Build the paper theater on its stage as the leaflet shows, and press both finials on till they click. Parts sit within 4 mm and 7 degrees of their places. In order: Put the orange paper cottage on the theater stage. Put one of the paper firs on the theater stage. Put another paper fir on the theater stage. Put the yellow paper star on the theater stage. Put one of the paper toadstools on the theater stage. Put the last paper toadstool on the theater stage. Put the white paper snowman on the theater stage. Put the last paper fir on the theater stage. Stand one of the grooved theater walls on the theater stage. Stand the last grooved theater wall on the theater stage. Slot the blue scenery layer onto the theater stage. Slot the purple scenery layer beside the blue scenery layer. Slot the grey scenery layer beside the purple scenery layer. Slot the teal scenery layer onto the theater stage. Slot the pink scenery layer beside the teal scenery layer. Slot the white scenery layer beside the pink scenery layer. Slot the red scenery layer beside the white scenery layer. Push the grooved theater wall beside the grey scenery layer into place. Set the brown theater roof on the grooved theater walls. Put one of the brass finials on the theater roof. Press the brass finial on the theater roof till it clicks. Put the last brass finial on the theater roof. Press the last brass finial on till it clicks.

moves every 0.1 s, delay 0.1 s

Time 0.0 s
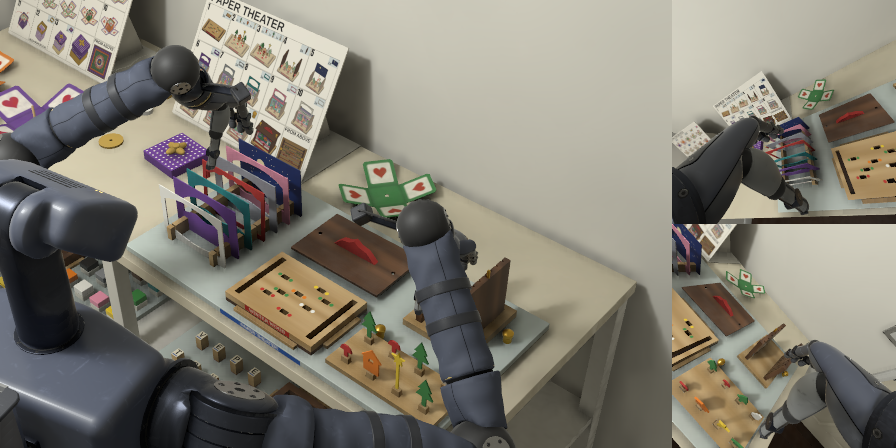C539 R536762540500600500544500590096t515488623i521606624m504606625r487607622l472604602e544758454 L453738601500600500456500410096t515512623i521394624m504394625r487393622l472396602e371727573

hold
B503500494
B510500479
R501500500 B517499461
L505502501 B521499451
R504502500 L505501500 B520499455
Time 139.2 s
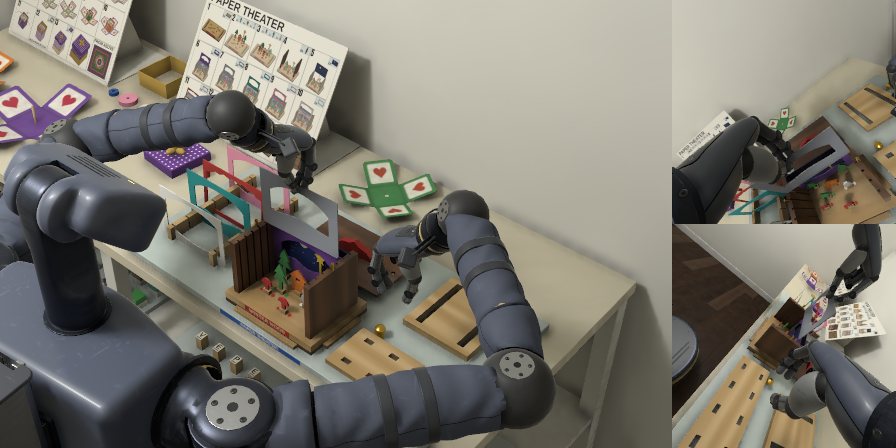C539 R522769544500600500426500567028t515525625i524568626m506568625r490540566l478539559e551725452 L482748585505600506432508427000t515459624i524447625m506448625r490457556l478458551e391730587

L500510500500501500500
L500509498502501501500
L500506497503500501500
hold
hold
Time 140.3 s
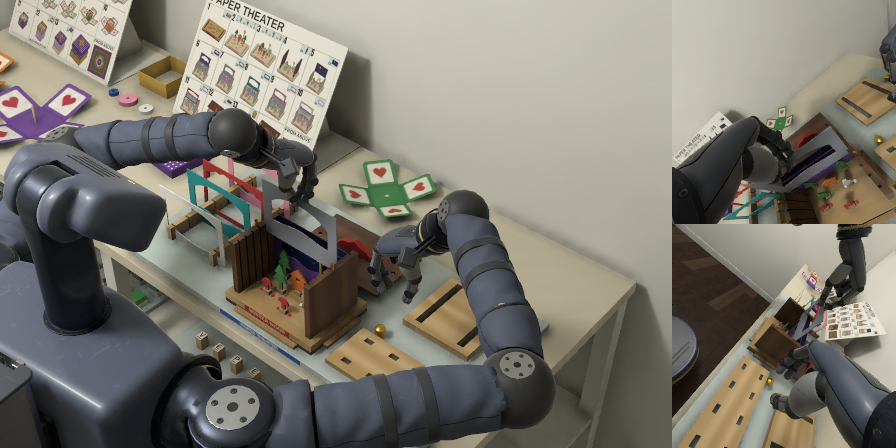C539 R522769544500600500426500567028t515525625i524568626m506568625r490540566l478539559e551725452 L483757585504600509430509429000t514459624i524447625m506448625r490457556l478458551e389736587

L500529500
L500529500
L500528500e496512499
L499524500e497509499
L499519499501500500500e498508499
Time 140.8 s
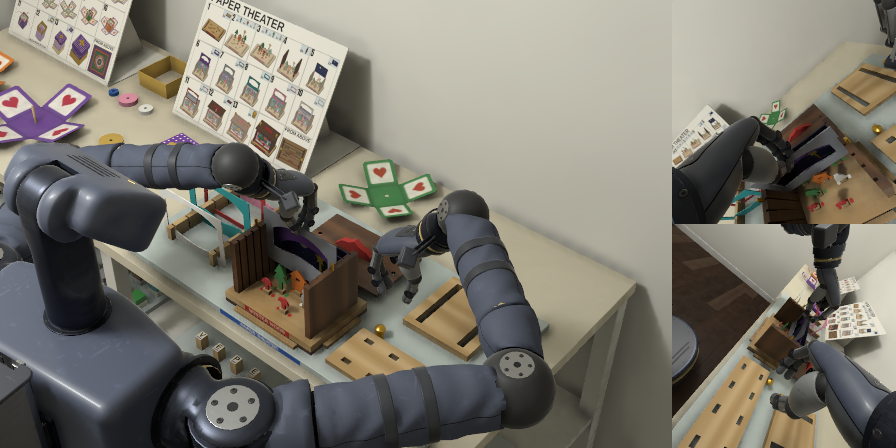C539 R522769544500600500426500567028t515525625i524568626m506568625r490540566l478539559e551725452 L482771585503599509430509429000t514459624i524447625m506448625r490457556l478458551e387742586

L500513500
L500508500
hold
hold
hold
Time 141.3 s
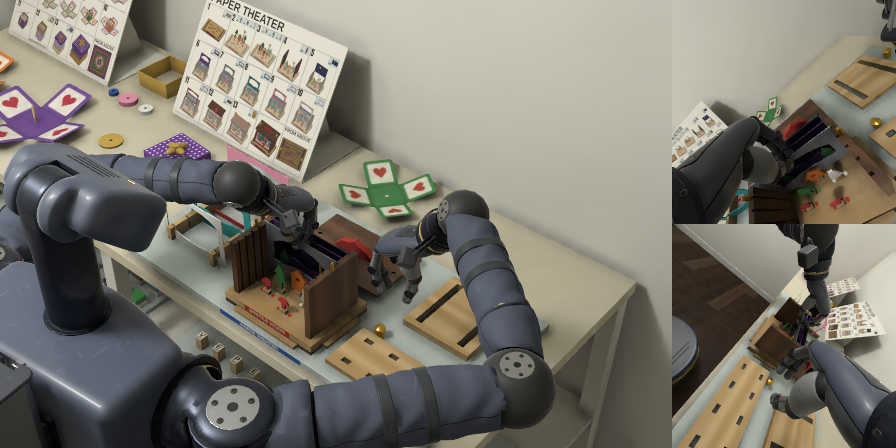C539 R522769544500600500426500567028t515525625i524568626m506568625r490540566l478539559e551725452 L482778585504599510430510429000t514459624i524447625m506448626r490457556l478458551e386745586

L499500499t500492497i499503499m500504498
Lt499500500i500501500m500501500
Lt500502500i500499500m500499500
Lt500503500i500498500m500497500
Lt500503500i500497500
Lm500497500
L500499500
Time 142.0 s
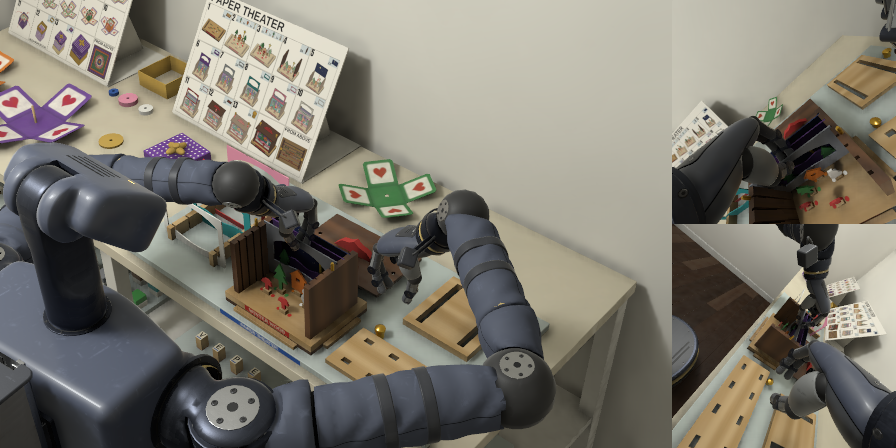C539 R522769544500600500426500567028t515525625i524568626m506568625r490540566l478539559e551725452 L482778585503599510430510429004t514463624i524443625m506445626r490457556l478458551e386745586

L500492500i500501500
L498484503
L490479512m500498500r500501502l500501501
L481479523499499500500t501503500i500497500m500496500r500502506l501503503
L473483533t501505500i500494500m500495500r500501505l501502506
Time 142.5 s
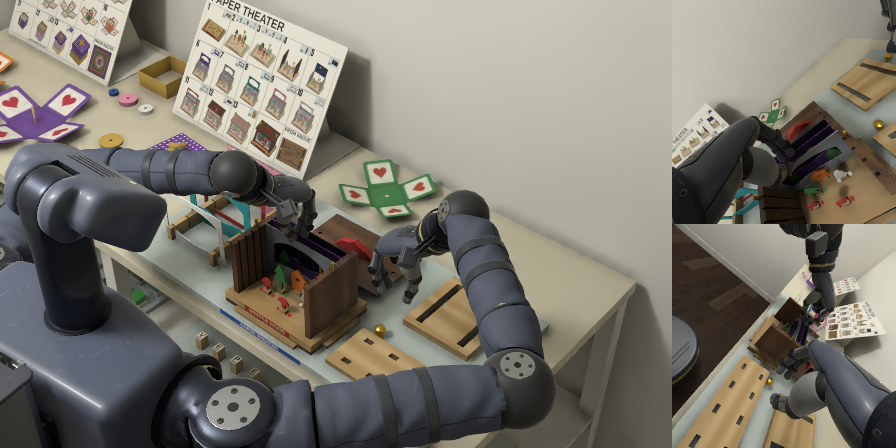C539 R522769544500600500426500567028t515525625i524568626m506568625r490540566l478539559e551725452 L479771588503599510430510429006t514463624i524444625m506442626r490458557l478458551e382741587

L468489540499499499500r500501503l501502505e461492501
L465494543499499499500r500500502l500500502
L465497543499499500500r500500502l500500502
L465500542499499500500r500500502
L466502542499499499500r500500502l501501502
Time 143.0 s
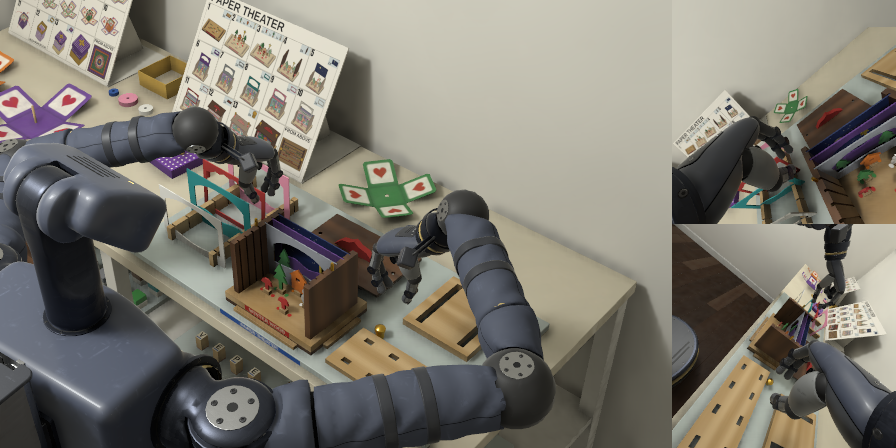C539 R522769544500600500426500567028t515525625i524568626m506568625r490540566l478539559e551725452 L463766608504600508432509427015t515468624i524438625m506438626r490459562l478461557e366739587

L466504543499499499500r500500502l500500502
L466508542499499500500r500500502l500500502
L470513537499499500500r500500502
L476520530e486504495
L485528518e490505496
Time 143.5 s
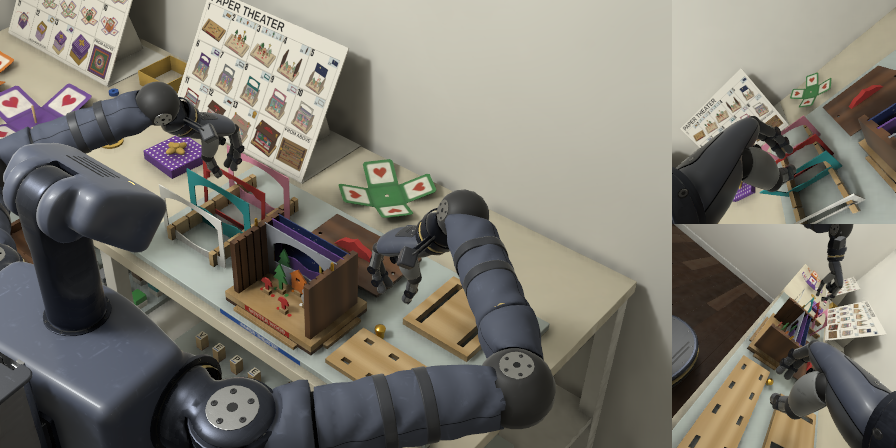C539 R522769544500600500426500567028t515525625i524568626m506568625r490540566l478539559e551725452 L445770630505600506433507426016t515468624i524438625m506438626r490459565l478461560e352741583

L494531507
L498525501
L500516499
L500508499
L500504500
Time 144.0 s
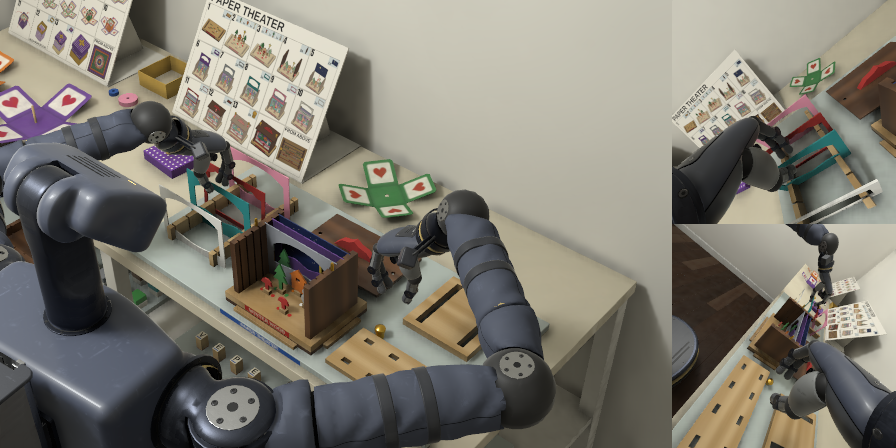C539 R522769544500600500426500567028t515525625i524568626m506568625r490540566l478539559e551725452 L441783635504600506433507426016t515468624i524438625m506438626r490459566l478461560e349744582

L500501500
hold
hold
hold
L501500499500499499500
Lt500496500i500504500m500505499
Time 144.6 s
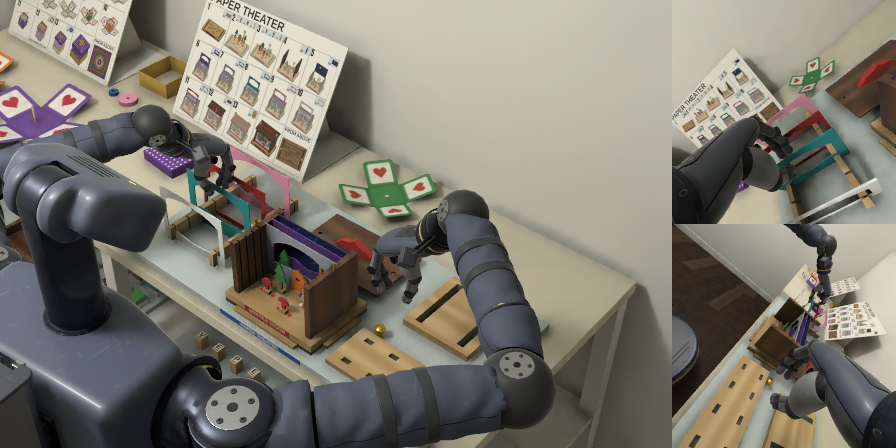C539 R522769544500600500426500567028t515525625i524568626m506568625r490540566l478539559e551725452 L441784635505600506434508426016t515468624i524438625m506438626r490459566l478461560e349745582

Lt500495500i500505500m500506499
Lt500495500i500505500m500506500
Lt500495500i500505500m500505500
Lt500496500i500505500m500505500
Lt500496500i500506500m500505500
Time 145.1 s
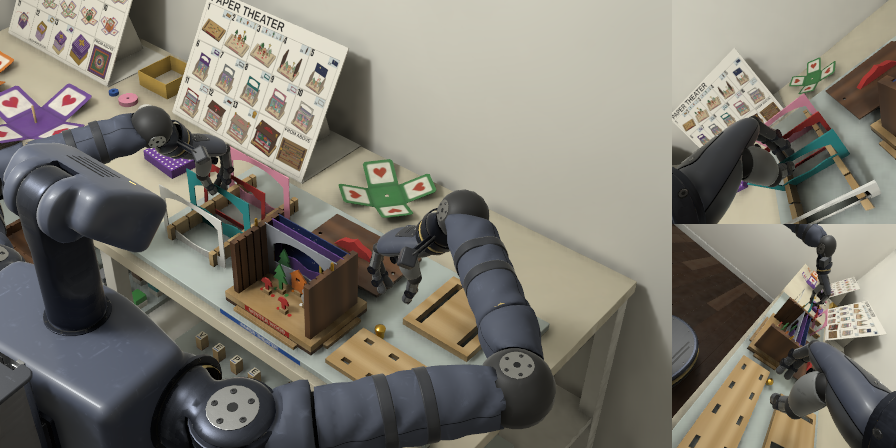C539 R522769544500600500426500567028t515525625i524568626m506568625r490540566l478539559e551725452 L441784635505600506434508425002t515462624i524444626m506445625r490459566l478461560e349745581

Lt500498500i500503500m500501500
Lt500494497i499502498m500502498r500500499l501500499
L500500500t501487495i498504497m499505497r500500497l501500497
L500498500t502484494i498506497m499507496
L500496499r500500497l501500497
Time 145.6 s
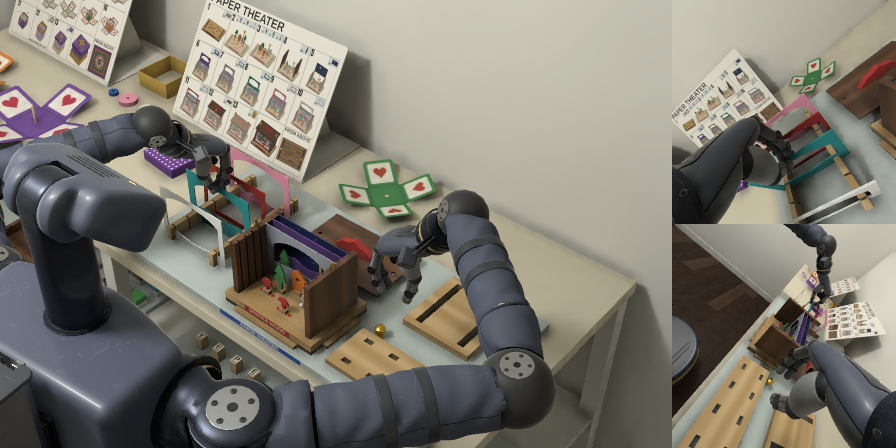C539 R522769544500600500426500567028t515525625i524568626m506568625r490540566l478539559e551725452 L441784635505600506434508425000t515459624i524447625m506447625r490459563l479461558e349745582

L500490499r500500497l501500497
L500482500t501487495i498507497
L501468500r500500497l500500498
L502457498499500500500l500500498
L505451493r500499497l500500498
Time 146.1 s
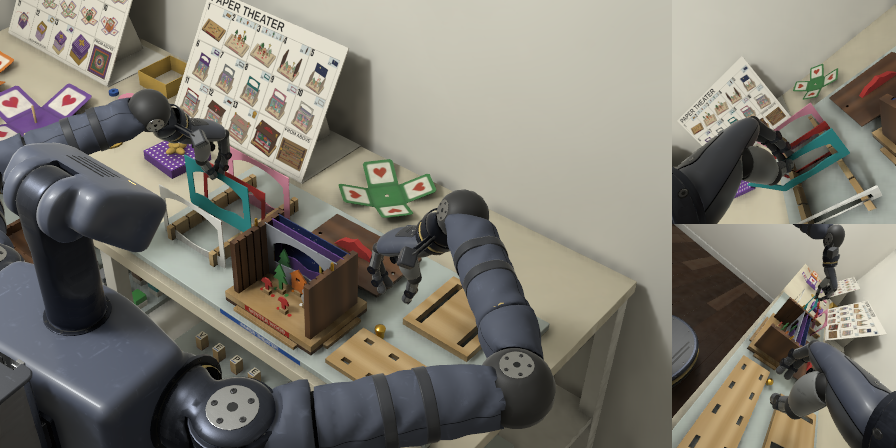C539 R522769544500600500426500567028t515525625i524568626m506568625r490540566l478539559e551725452 L442773635505600506434508425000t515459624i523447625m506447625r490460560l479461554e349742582

L508451487e510481505
L514454480r500499498l500499498e512480505
L519459474
L523465468
L525472464r499499499l500499499
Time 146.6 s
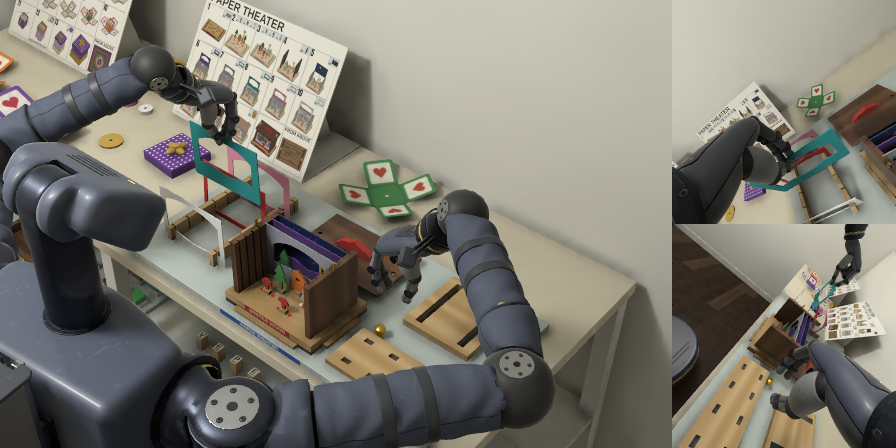C539 R522769544501600500426500567028t515525625i524568626m506568625r490540566l478539559e551725452 L450747623506600506434508425000t515459624i523447625m506447625r490459557l479460551e358731585

L527478462
L529483460
L530486459e529487503
L530488458
L530490457
